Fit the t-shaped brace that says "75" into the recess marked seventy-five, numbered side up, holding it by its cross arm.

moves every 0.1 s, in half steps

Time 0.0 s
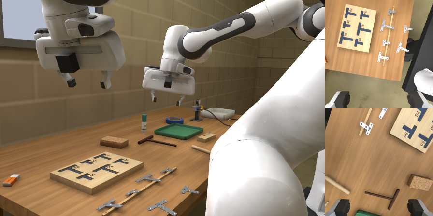C510 R505540507489599490401490508080e623463481 L458516404518592534593495464080e559462340

R500500500500500500460
R498510487496504501460
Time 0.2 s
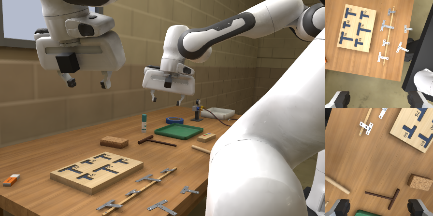C510 R505540507489599490401489509080e623463481 L458516404518592534593495464080e559462340

R494524467489510501460
R490540444483516501500
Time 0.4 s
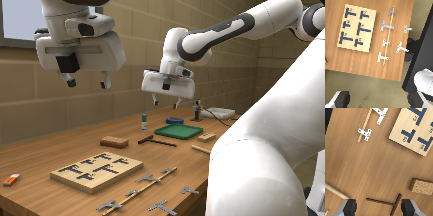C510 R504544502488598486402490514050e623464481 L458516404518592534593495464080e559462340

R488550433479520500465
R485556428477522501500
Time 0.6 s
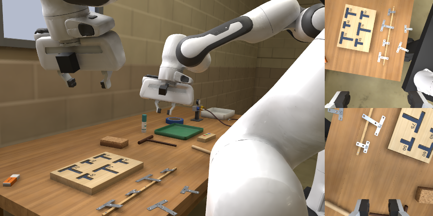C510 R502550494486597478403492523026e621464480 L458516404518592534593495464080e559462340

R486556426477524501500
R485558428477524501500
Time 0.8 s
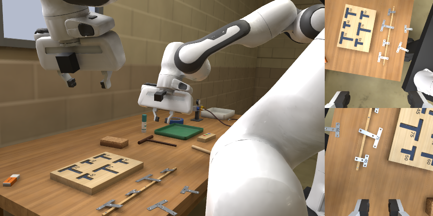C510 R500556486484594471406494533026e619465480 L458516404518592534593495464080e559462340

R484560430476522503500
R484564432476522503500
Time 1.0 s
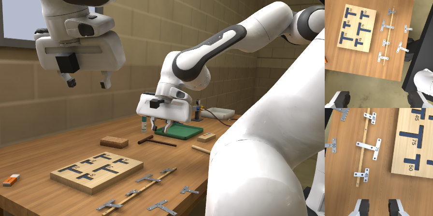C510 R499563479480591464409497542026e616467479 L458516404518592534593495464080e559462340

R485564434476522503500
R483566440477522501500
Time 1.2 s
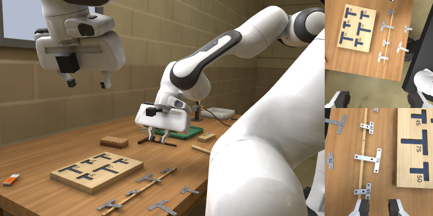C510 R497570471476588458413500550026e612468479 L458516404518592534593495464080e559462340

R485568447477522501500
R487560460480518502500
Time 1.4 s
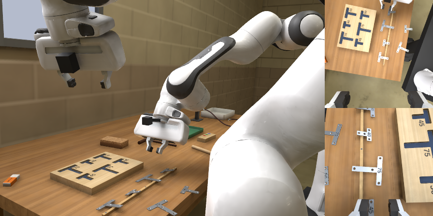C510 R495578466473584453418505557026e608471479 L458516404518592534593495464080e559462340

R489548474489512503500
R492528487495506503500
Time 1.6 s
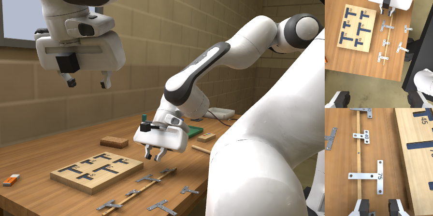C510 R494582464470582451420506560026e605474480 L458516404518592534593495464080e559462340

R497512495
R500502500
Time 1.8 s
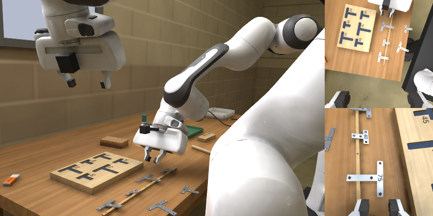C510 R494583463470582451420506560026e604474480 L458516404518592534593495464080e559462340

hold
hold
R498500499
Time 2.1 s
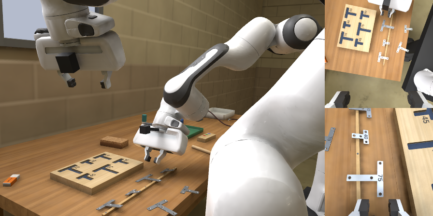C510 R494583463470582451420506560026e603475480 L458516404518592534593495464080e559462340

R494506492
R488512484
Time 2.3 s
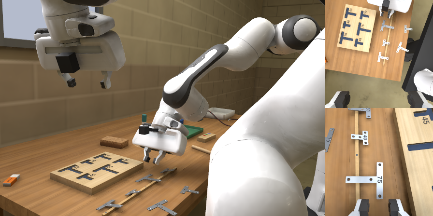C510 R493584462470582451420506560026e603475480 L458516404518592534593495464080e559462340

R489524482
R493532489
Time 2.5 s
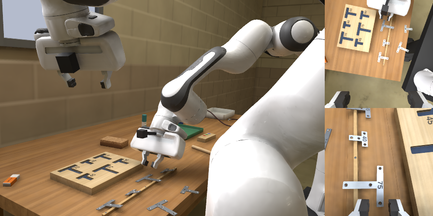C510 R492587460470582451420506559026e601477480 L458516404518592534593495464080e559462340

R495532494
R498528499
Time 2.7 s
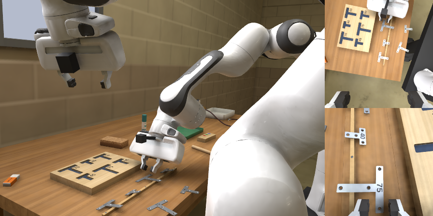C510 R491590460470582451420506559026e599479480 L458516404518592534593495464080e559462340

R500522500 L500500500
R500516500
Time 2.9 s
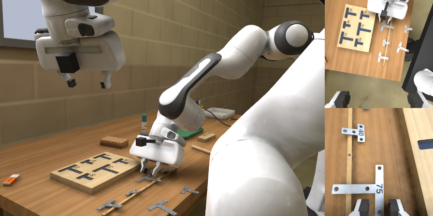C510 R491592460470582451420506560026e597480480 L458516404518592534593495464080e559462340

R500508500
hold
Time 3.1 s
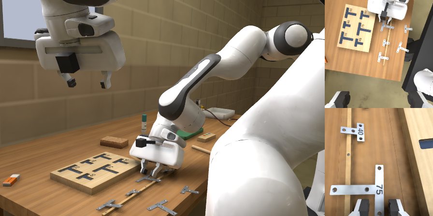C510 R491593460470582451420506560026e597480481 L458516404518592534593495464080e559462340

hold
R500502500498500499493
hold
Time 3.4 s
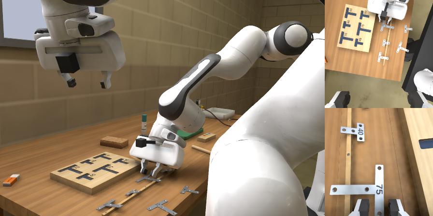C510 R491593460470581451420506559026e597480481 L458516404518592534593495464080e559462340

hold
R500504500501500498493
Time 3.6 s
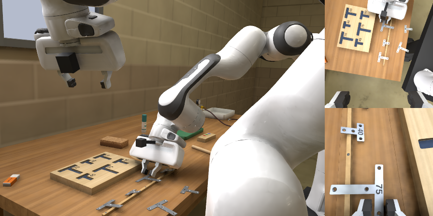C510 R491593460470581451420506559019e597480481 L458516404518592534593495464080e559462340

R500502500501500498493
R501502498500500500494
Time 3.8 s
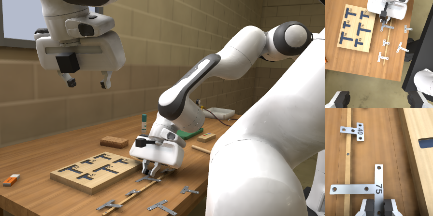C510 R491593460470582451420507560013e597480481 L458516404518592534593495464080e559462340

R501502498500500500495
R501502498500500500500
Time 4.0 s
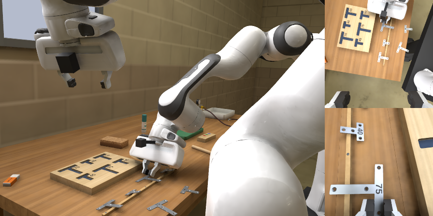C510 R491593460470582451420506560012e597480481 L458516404518592534593495464080e559462340

R501502498500500500496
hold
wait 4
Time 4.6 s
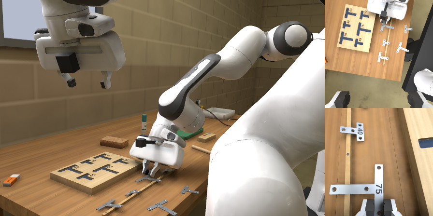C510 R491593460470582451420506560012e597480481 L458516404518592534593495464080e559462340

R500484500
R498466499
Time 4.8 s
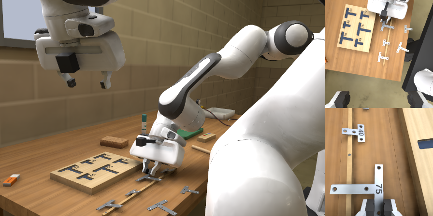C510 R491591460470582451420506560012e597480481 L458517404518592534593495464080e559462340

R484444503504498501500
R470440507507496504500
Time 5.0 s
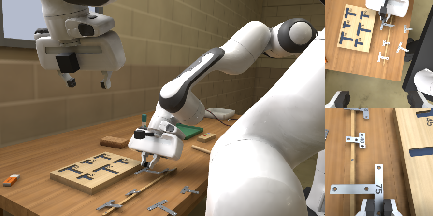C510 R489584460470582452419505559012e599478480 L458516404518592534593495464080e559462340

R441454515514494509500
R416478520520490510500
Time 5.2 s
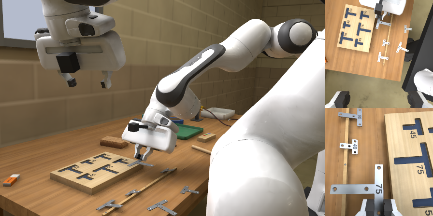C510 R482580462469584456417499556012e599478479 L458516404518592534593495464080e559462340

R412496520522490511500
R423502520519492512500 L500500500
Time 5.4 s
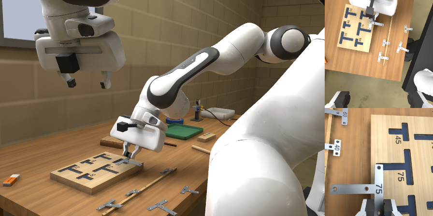C510 R472580465467586462415491553012e594483478 L458517404518592534593495464080e559462340

R439506512513494511500
R455508509510496507500
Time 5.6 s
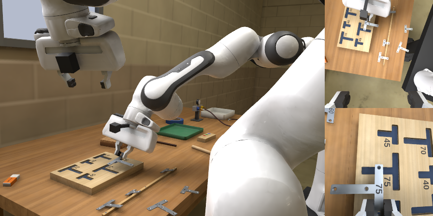C510 R466581466466587465414486550012e590487477 L458517404518592534593495464080e559462340

R477504505
hold
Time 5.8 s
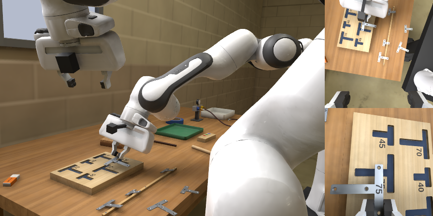C510 R464581467465587466414485549012e588489477 L458516404518592534593495464080e559462340

hold
hold
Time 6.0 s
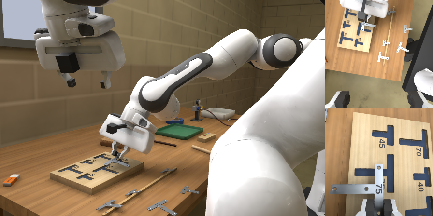C510 R464581467465587466415484550012e588489477 L458516404518592534593495464080e559462340

R484504497
R468506496
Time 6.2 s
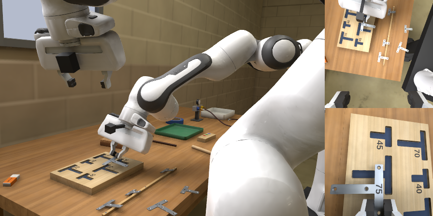C510 R462581466465587466415485550012e588490477 L458516404518592534593495464080e559462340

R462512494498500499500
R468514494
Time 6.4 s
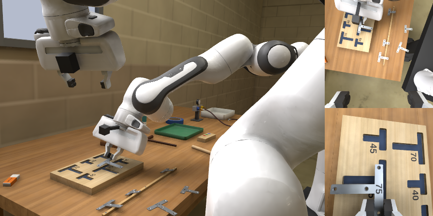C510 R458583466465587466415485550012e585494477 L458516404518592534593495464080e559462340

R478516495
R489514496
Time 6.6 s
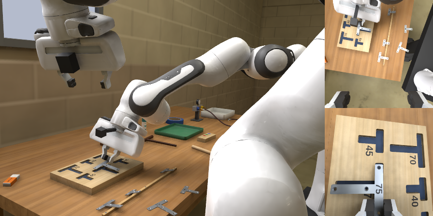C510 R456584465465587466414485550012e583497476 L458516404518592534593495464080e559462340

R496508499
hold
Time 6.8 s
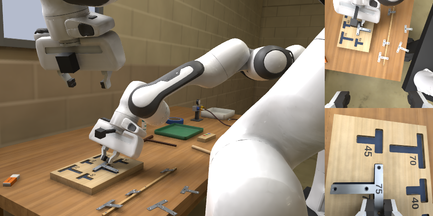C510 R456585465465587466415485550012e582498476 L458516404518592534593495464080e559462340

R500502500
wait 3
R500502500
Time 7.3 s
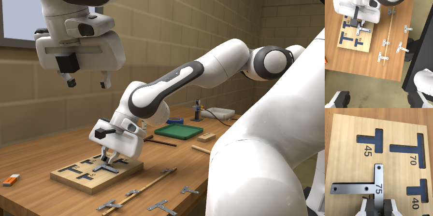C510 R456585465465587466415485550012e582498476 L458516404518592534593495464080e559462340

R500504500
R500506500
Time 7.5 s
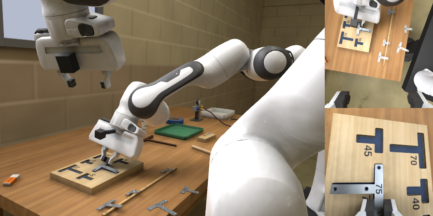C510 R456586465465587466415485550012e582499476 L458516404518592534593495464080e559462340

R500508500
R500506500
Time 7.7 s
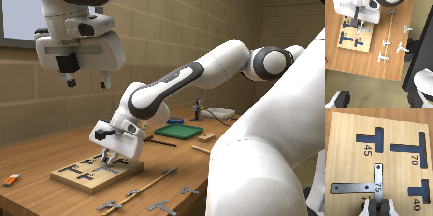C510 R456587465465587466415485550006e582499476 L458516404518592534593495464080e559462340

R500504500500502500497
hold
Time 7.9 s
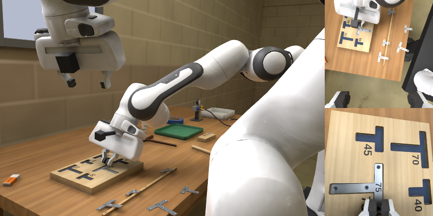C510 R456587465464587466415485550006e582499476 L458516404518592534593495464080e559462340

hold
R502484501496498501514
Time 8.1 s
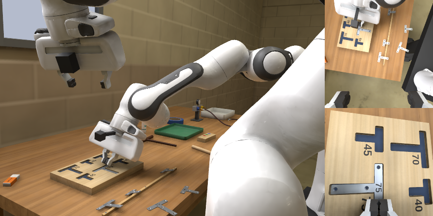C510 R456587465464587466415485551000e582499476 L458516404518592534593495464080e559462340

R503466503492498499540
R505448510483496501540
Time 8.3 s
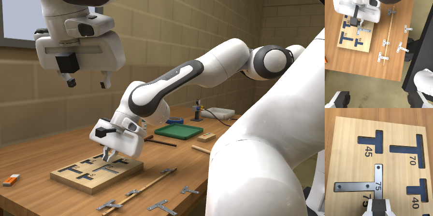C510 R456583466465586463415486550000e583497477 L458516404518592534593495464080e559462340

R511442512475492500540
R518438522470490501540
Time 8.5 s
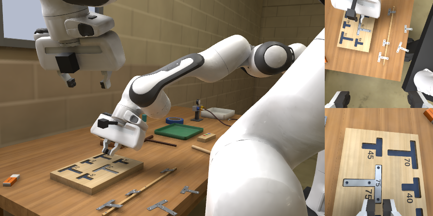C510 R457577467465582454413491549021e585495481 L458516404518592534593495464080e559462340

R519440525470490501529
R519450525472492502500
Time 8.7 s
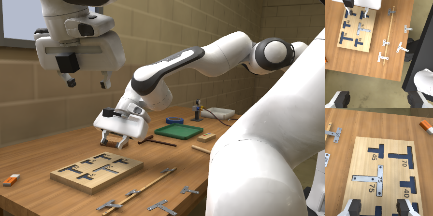C510 R459571469467576445412495547050e587492486 L458516404518592534593495464080e559462340

R516460522477494501500
R511478512485496500500
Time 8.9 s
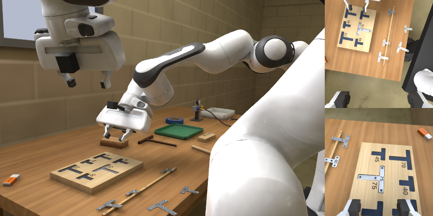C510 R461566472467571437411499545050e589491489 L458516404518592534593495464080e559462340

R503492505
hold
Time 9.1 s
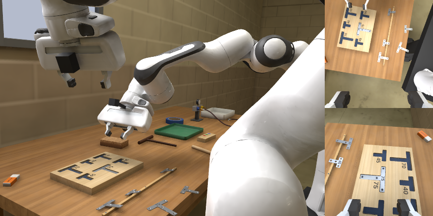C510 R462565472468569435410500544050e589491490 L458516404518592534593495464080e559462340

hold
hold
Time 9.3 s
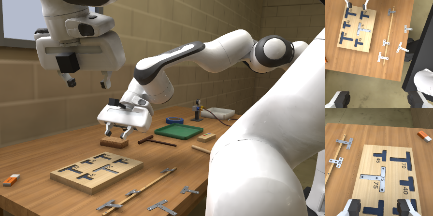C510 R462565472468569435410500544050e589491490 L458516404518592534593495464080e559462340

R500500500
hold
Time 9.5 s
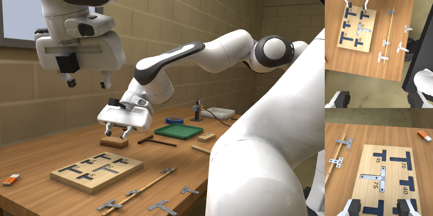C510 R462565472468569435410500544050e589491490 L458516404518592534593495464080e559462340

hold
hold
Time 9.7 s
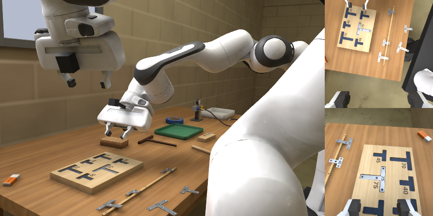C510 R462565472468569435410500544050e589491490 L458516404518592534593495464080e559462340

hold
hold
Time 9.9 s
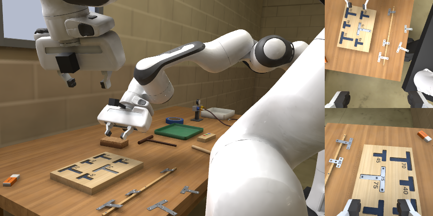C510 R462565472468569435410500544050e589491490 L458516404518592534593495464080e559462340

hold
hold
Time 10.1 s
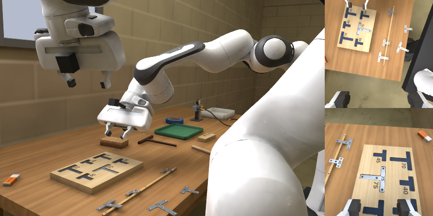C510 R462565472468569435410500544050e589491490 L458516404518592534593495464080e559462340

done
